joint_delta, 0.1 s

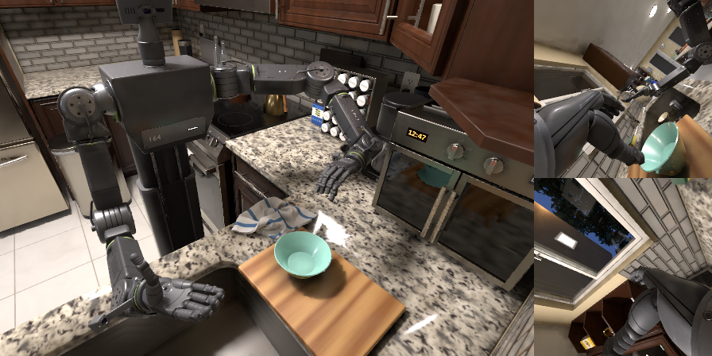R joints 23 5 2 79 145 -41 50, 629 -202 277, 16 13 98, 88 43 -21, 81, tips 12 -31 89, 18 110 90, 3 111 91, -10 111 88, -26 105 71. L joints 96 60 -123 79 15 61 56, 539 230 179, 23 -68 -70, -4 71 -71, 70, tips 13 2 105, 18 -81 105, 4 -81 105, -10 -81 102, -23 -82 89. Torso joints 817. Camera 915 -245 628, -66 49 -57, 59 80 1

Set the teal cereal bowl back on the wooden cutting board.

R500500500500500501500500t501500500i500500500m500500501r500500500l500501499 L505503500501497503507499t500500500i500500500m500500500r500500500
